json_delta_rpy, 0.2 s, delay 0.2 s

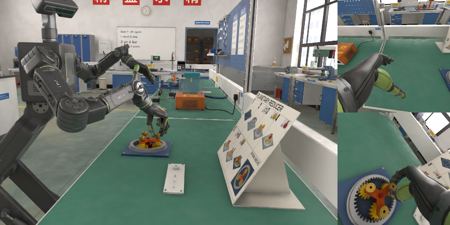R 485 -176 72, 2 1 -100, 94 34 2, 18, tips 13 30 124, 24 62 125, 6 64 125, -10 43 56, -22 42 51. L 438 272 254, 12 -53 -84, -98 -22 -1, 96, tips 15 12 123, 21 -106 124, 4 -106 125, -13 -107 122, -28 -104 102. Base. Camera 399 -1332 399, 11 97 -20, 99 -11 2

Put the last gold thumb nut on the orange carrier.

{"right": {"position": {"x": -0.1, "y": 0.7, "z": 0.1}, "rotation": {"roll": -0.2, "pitch": 0.0, "yaw": -9.2}, "grip": 0.04}, "left": {"position": {"x": 0.2, "y": 0.4, "z": -0.2}}}
